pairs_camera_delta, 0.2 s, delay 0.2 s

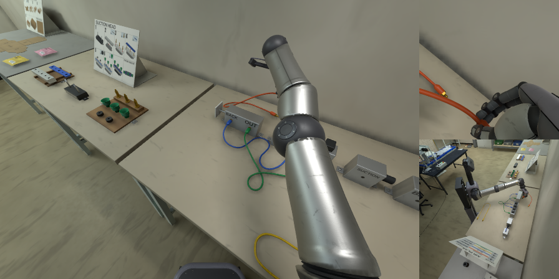R 275 -175 631, 9 75 66, 82 -43 37, 8, tips 13 27 104, 19 45 104, 6 50 106, -8 36 48. Base. Head 0 49. Camera 1384, 0 -66 -75

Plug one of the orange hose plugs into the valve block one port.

position x=-2 y=-1 z=+9 rotation rx=-0.5 ry=+0.1 rz=+0.0 grip=-8 thumb thumb_x=+0 thumb_y=+7 thumb_z=-2 index index_x=+0 index_y=-3 index_z=-1 middle middle_x=-1 middle_y=-6 middle_z=-3 ring ring_x=+0 ring_y=+0 ring_z=+0 | base forward=-3 left=-1 turn_left=+0.1 | head pan=+0.1 tilt=+0.0
